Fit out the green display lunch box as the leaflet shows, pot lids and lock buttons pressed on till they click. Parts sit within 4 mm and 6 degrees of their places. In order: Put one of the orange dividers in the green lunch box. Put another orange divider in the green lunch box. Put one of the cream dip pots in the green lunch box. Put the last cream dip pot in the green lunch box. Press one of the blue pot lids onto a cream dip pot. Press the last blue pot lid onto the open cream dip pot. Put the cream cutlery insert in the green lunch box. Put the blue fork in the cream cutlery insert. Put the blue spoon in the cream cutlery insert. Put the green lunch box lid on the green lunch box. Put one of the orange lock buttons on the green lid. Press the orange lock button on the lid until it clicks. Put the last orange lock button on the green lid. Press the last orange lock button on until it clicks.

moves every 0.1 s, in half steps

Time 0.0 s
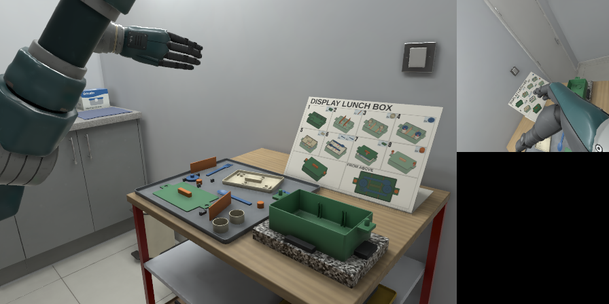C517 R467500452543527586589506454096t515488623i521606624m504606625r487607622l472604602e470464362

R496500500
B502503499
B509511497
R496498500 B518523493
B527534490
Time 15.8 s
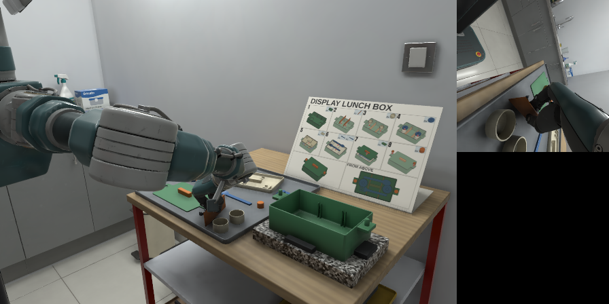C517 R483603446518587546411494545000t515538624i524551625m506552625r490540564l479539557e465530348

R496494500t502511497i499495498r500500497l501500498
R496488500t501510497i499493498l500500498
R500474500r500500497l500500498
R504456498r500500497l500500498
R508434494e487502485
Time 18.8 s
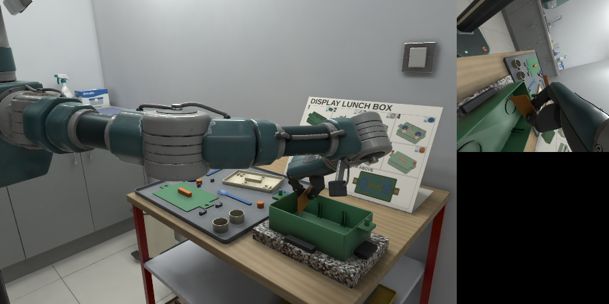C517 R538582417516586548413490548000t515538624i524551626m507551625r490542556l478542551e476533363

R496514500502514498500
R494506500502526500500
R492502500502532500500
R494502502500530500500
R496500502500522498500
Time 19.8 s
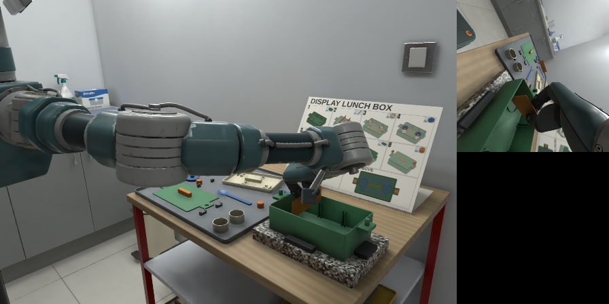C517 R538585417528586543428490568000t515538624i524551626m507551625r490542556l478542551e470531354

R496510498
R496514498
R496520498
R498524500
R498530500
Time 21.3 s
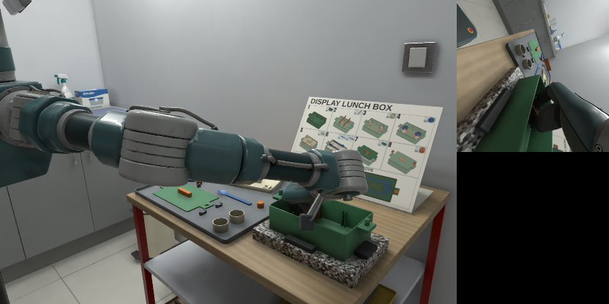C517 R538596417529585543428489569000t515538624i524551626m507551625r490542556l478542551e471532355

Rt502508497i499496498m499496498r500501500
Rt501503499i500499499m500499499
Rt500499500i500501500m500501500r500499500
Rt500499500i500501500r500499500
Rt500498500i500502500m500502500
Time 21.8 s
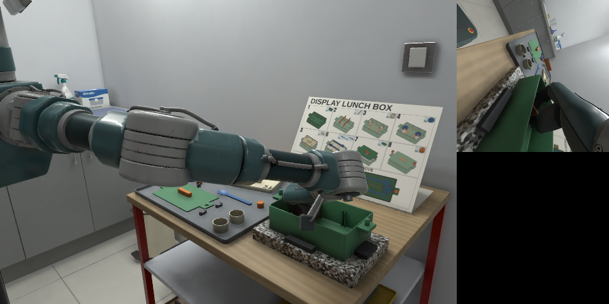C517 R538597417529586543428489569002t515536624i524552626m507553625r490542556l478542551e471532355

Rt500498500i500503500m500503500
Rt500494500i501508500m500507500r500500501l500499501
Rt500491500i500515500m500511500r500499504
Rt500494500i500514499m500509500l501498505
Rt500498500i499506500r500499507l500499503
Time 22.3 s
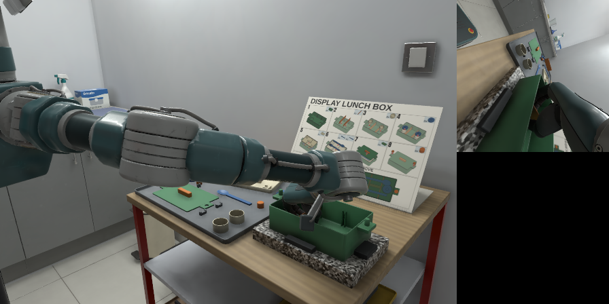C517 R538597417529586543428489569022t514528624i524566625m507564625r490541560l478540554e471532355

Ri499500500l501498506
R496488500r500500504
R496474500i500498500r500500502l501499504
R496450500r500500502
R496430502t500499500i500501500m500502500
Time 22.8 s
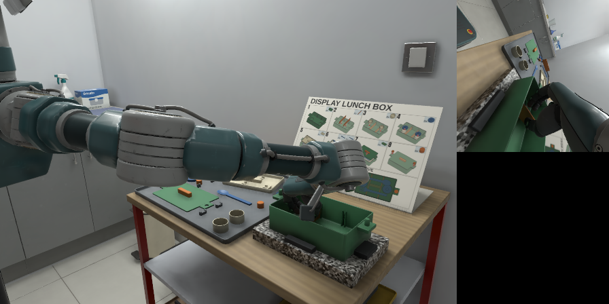C517 R538590417529586543429490569021t515529624i524564625m507565625r490540565l479539559e470532354

R489416515i500502500
R479420529
R465444554500502500500
R454472576
R444490591500502500500
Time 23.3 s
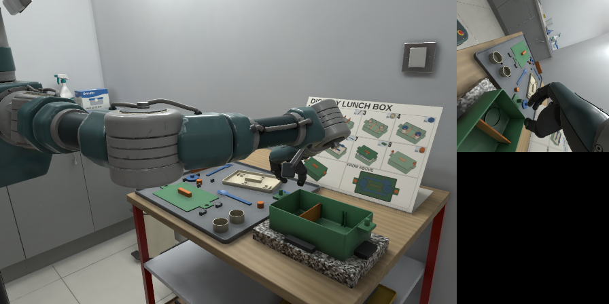C517 R531576429529586542429490570024t514528624i524566625m507566625r490540566l479539559e468530351

R441498597500502500500
R439498597500502498500
R439498597500502498500
R439498597500502500500
R441500597500502500500
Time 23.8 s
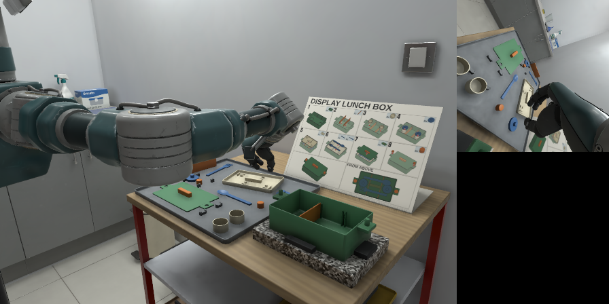C517 R517576454531586541431491571024t514528624i524566625m507566625r490540566l479539559e471531354

R441500597498502500500
R440498595498504500500
R439496597
R439498597500502498500e530508551
R439498597500502498500e533504563
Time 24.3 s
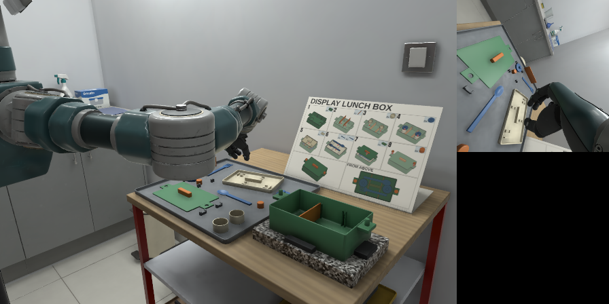C517 R502577479532586539432493573024t514528624i524566625m507566625r490540566l479539559e478534366

R440498595
R440498595500502500500
R440500595500504500500
R439498597
R439498597500502498500e520500591
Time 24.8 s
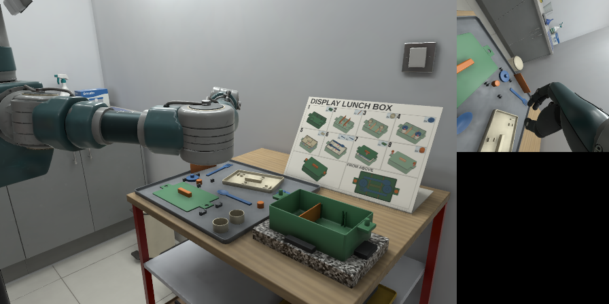C517 R488576504533587538434493575024t514528624i524566625m507566625r490540566l479539559e486535385

R438498595498502498500e517496595
R440502595e511496598
R444514589500504500500e506502592
R448528583
R453554570
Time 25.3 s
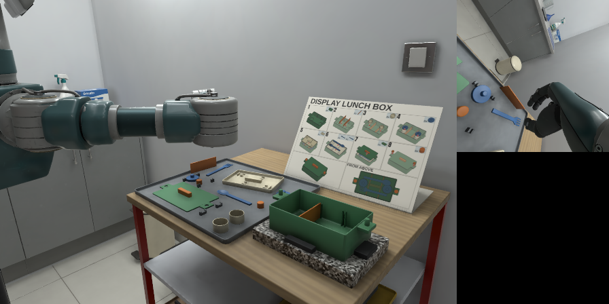C517 R475581527534587536436494576024t514528624i524566625m507566625r490540566l479539559e488535410

R459566560
R468564544500502500500
R479544529
R489520515
hold
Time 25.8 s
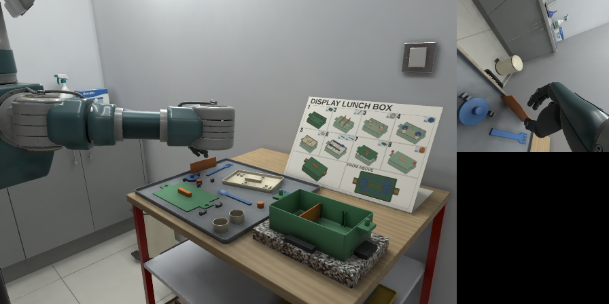C517 R469592535535587535436494577024t514528624i524566625m507566625r490540566l479539559e487541421

R498498500500500498500
hold
hold
R496508504
R496518508500498500500
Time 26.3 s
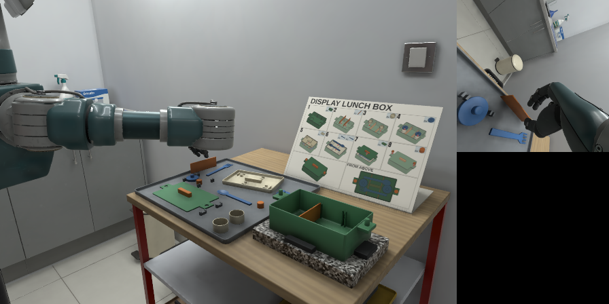C517 R469593536535587535436495577024t514528624i524566625m507566625r490540566l479539559e486541422

R497532514
R497540518
R497540512
R496532506
R496522500
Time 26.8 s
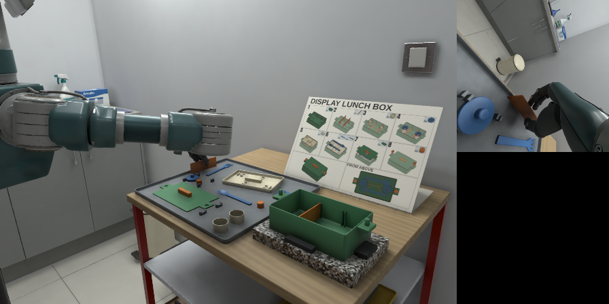C517 R469602539535587535436495576024t514528624i524566625m507566625r490540566l479539559e485546425

R498514500
R498504500
hold
hold
Rt501505500i500496500m500495500
hold
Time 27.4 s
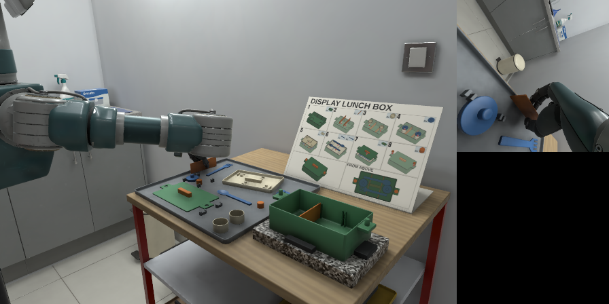C517 R469604539535587535436495576020t515530624i524565625m507564625r490540566l479539559e485547426

Ri500495500m500495500
Rt500504500i500495500m500494500
Ri500499500m500495500
Rt500503500i500501500m500494500
Rt500503501m500494500
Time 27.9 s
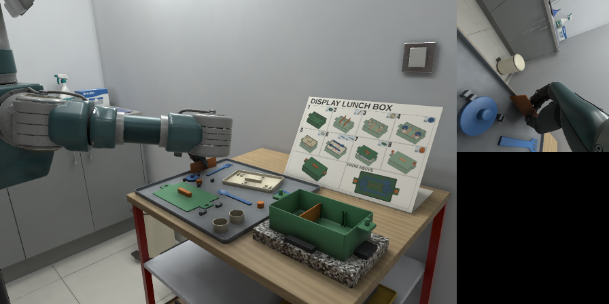C517 R469603539535587535436495576009t515535624i524563626m507556626r490540566l479539559e485547426

Rt500504500m500494500
Rt500504500
Rt500506500
Rt500504498i500497499m499498498
Rt501508497i499495498m499495497r500500498l500501498
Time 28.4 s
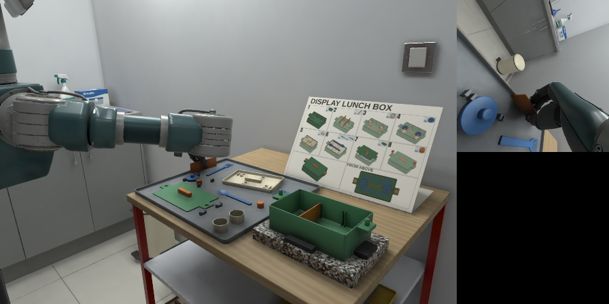C517 R469603539535587535436495576004t515538625i524562625m506553626r490540566l479539559e485547426

Rt501511495i499493498m499493496r500500497l501500497
Ri499495499
Rr500500497l501500497
Ri500499500m499492496r500500497
Rl500500498
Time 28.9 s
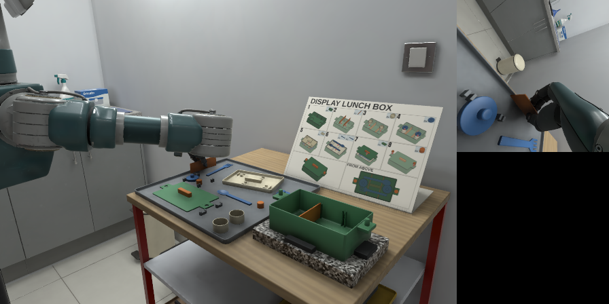C517 R469603539535587536436494576001t515539624i523558624m506553625r491540561l479539555e485547426

Rr500500497l500500498
hold
Rr499501497l500501498
hold
R496498500
R496494500r500501498l500501499
R496488500
R498482500
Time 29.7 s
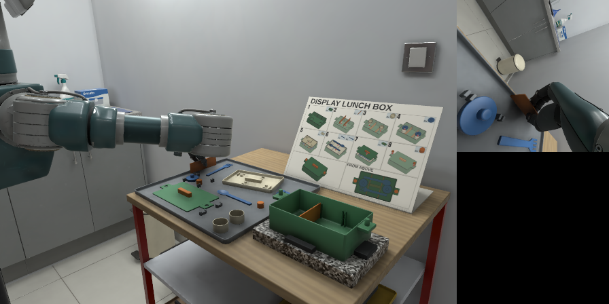C517 R469603539535587535436495576001t515539624i523558624m506552625r490541557l478541552e485546426

R498480500
R496484500t500509497i500499499r500502499l500501499
R496490500
hold
hold
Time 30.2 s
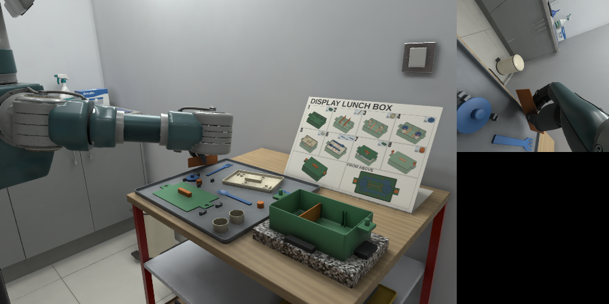C517 R469600539535587535436495576000t515540624i523558624m506551625r490543556l478542551e485545425

Ri499497499m500494497
hold
R498494498
R496488498
R498470498
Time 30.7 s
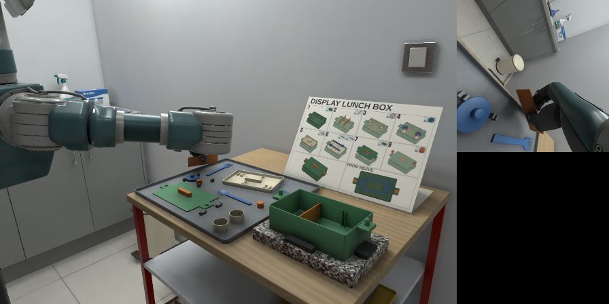C517 R469599539535587535436495576000t515540624i523558624m506551625r490543556l478542551e485545425

R500448494500498500500
R505424486e507464486
R509408478e509454478
R520414463
R531438442498498500500
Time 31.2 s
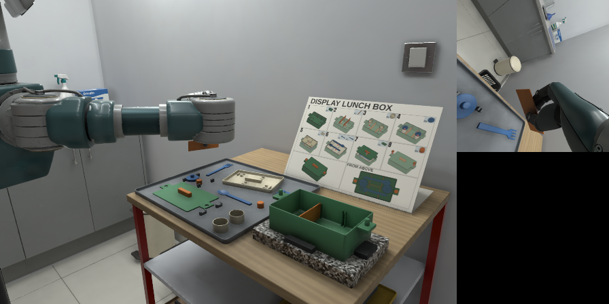C517 R472581534534587536435494576000t515540624i523558624m506551625r490543556l478542551e487536420

R544468424496498498500
R552488411
R554498405496498498500
R555500403e496500408
R556500405496498500500t498508498m500495498e492494412
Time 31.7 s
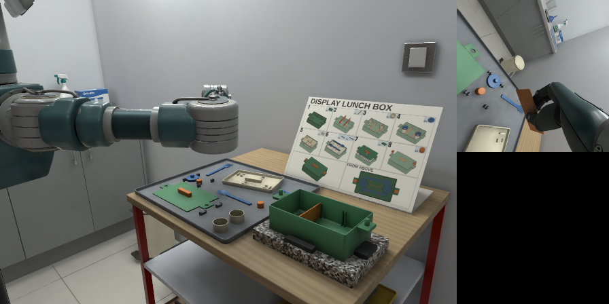C517 R485577512535587534434497575000t515540624i523558624m506551625r490543556l478542551e488535398

R556500405496498498500
R555498403496498498500
R557498403496498498500
R557498403
R558500405496498500500
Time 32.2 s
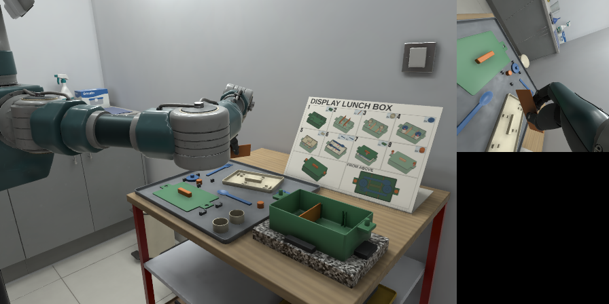C517 R500577487535588533432500574000t515540624i523558624m507552625r490543556l478542551e483535377

R556498405496496498500
R556500405
R555500403496498498500e473488447
R555500403
R556498405496498498500
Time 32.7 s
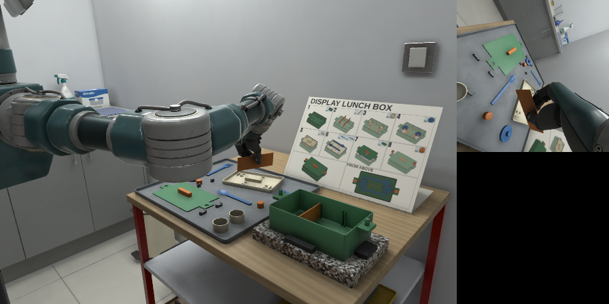C517 R515577463535588531431502572000t515540624i523558624m507552626r490543556l478542551e476533362

R556500405
R556498405496498498500
R557498403496498498500
R555498403496498498500
R555498403496498498500
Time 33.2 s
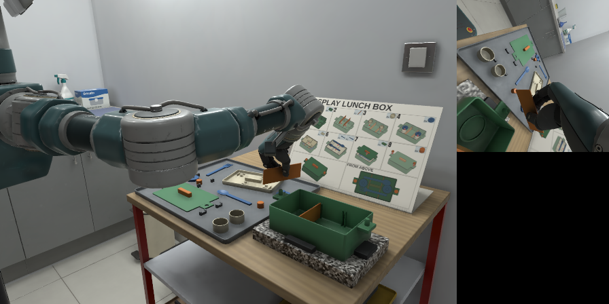C517 R530577438535589530429505571000t515540624i523558624m507552625r490543556l478542551e471532356

R555498403496498498500
R556498405496498498500
R556500407
R554500407496498498500
R544504420
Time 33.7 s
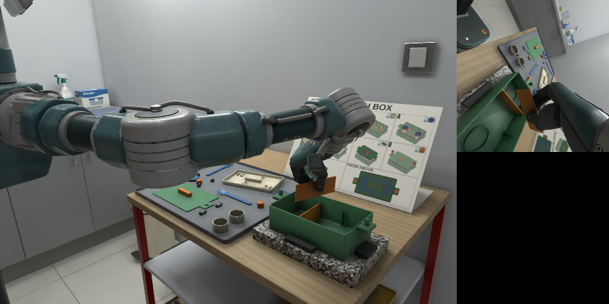C517 R545577413536589528428507569000t515540624i523558624m507552625r490543556l478542551e472532357

R531508444
R517508469
R503502488
hold
hold
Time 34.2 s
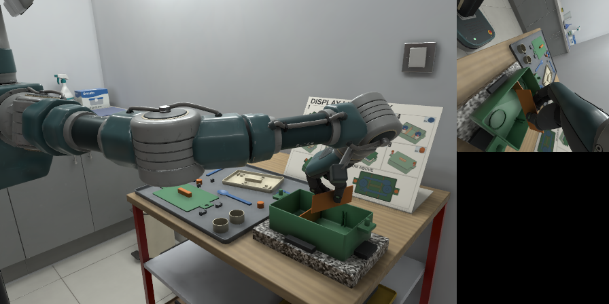C517 R550578405536589528428508569000t515540624i523558624m507552626r490543556l478542551e474532359

hold
R498504500500500498500
R498510500500502496500
R496518500502504496500
R496522500504502496500
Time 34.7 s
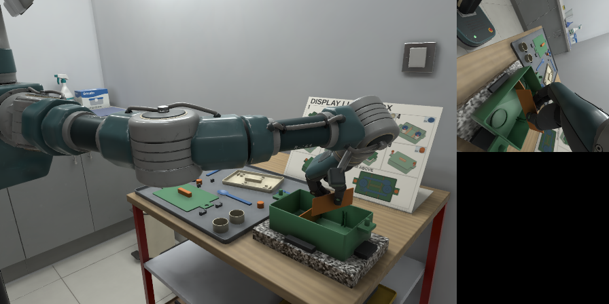C517 R550581405538588527429509570000t515540624i523558624m507552625r490543556l478542551e473532358

R496520498504492496500
R498514498502480496500
R498508498500470498500
R498504500500466500500
R496500500500472500500
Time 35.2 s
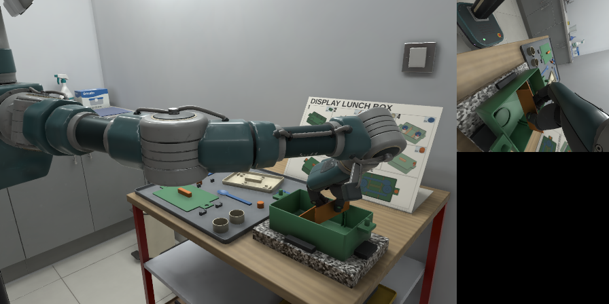C517 R550584405534587535418509556000t515540624i523558624m507552625r490543556l478542551e477534363

R496500500500480500500
hold
hold
hold
R496500500500498500500
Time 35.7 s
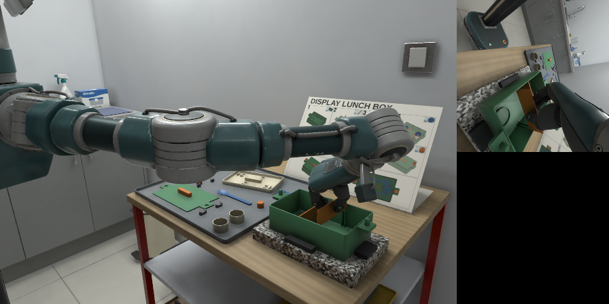C517 R550585405530587538413509549000t515540624i523558624m507552626r490543556l478542551e479535367

R496504500502496500500
R496510502
R496514502502498502500
R496518500
R496524500
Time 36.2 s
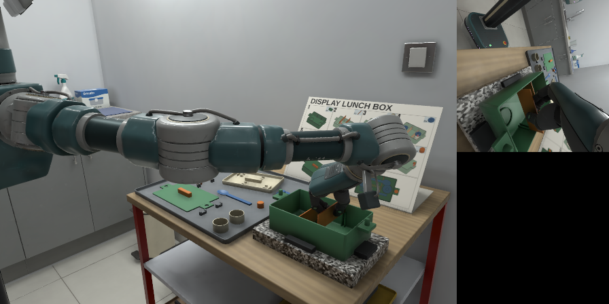C517 R550588405529587540412507547000t515540624i523558624m507552626r490543556l478542551e480536369

R496532500
R496534500
R496530502
R496524502
R496516500
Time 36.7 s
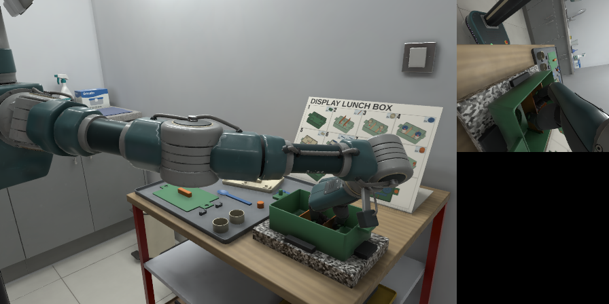C517 R550596405528587540412507547000t515540624i523558624m507552626r490543556l478542551e480539371

R496510500
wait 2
Rt499505498m499495498
Rt500502499i500499500m500498499
Rt500499500i500501500m500501500
Rt500499500i500502500m500502500
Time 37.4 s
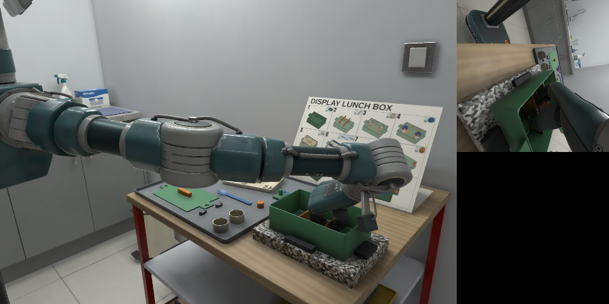C517 R550597405529587541412507547001t516539624i523558624m507552625r490543556l478542551e480539371

Rt500498500i500502500m500502500
Rt500498500i500503500m500502500
Rt500493500i500506501m500507500r500499501l500499501
Rt500492500i501508501m500511500r500499502
Rr500498506l501498505
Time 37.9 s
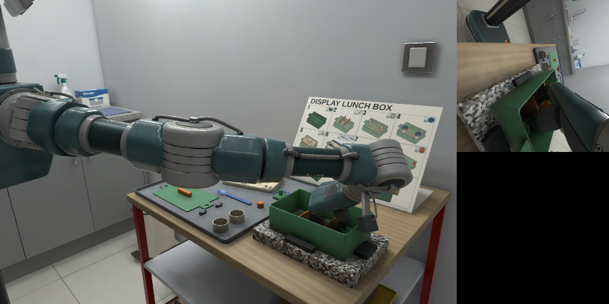C517 R550597405528587540412507547014t515533624i523564624m507559625r490542556l478541551e480539371

Ri501503501r500499504l501499504
R494496500i500499501m499501500r500498507l501499506
R494490500i500497501l500499504
R494478500r500499505l500499504
R494454500i500498500r500500502
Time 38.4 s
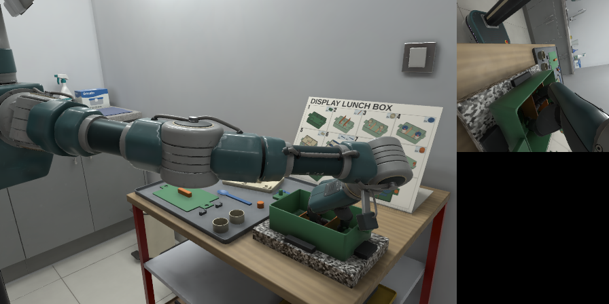C517 R550595405529587540412507547020t515530624i524565626m506564625r490540565l478539558e480539371

R492436500
R482428505500504500500
R467436512498506502500t500497500i500502500m500503500
R441456521494514504500t500491500i500508500m500508500
R417478530492518508500t500486500i500513500m500514500
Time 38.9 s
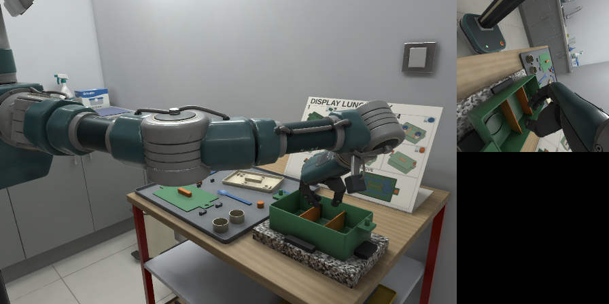C517 R545581408529588537414507551025t515527624i524567626m506567625r490540566l478539560e475533361

R402492535494522510500t500485500i500514500m500514500
R398498539494524510500
R398500539494524510500e451482444
R400500539495522512500
R400498539495522512500
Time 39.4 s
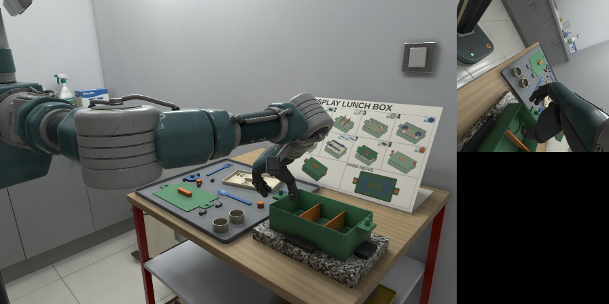C517 R520580417528592526425504567054t515512624i524581626m506581625r490540566l478539560e461527344

R400502537495522512500
R404508535495522512500
R409518532496522510500
R421540530496518510500
R433556525498516508500
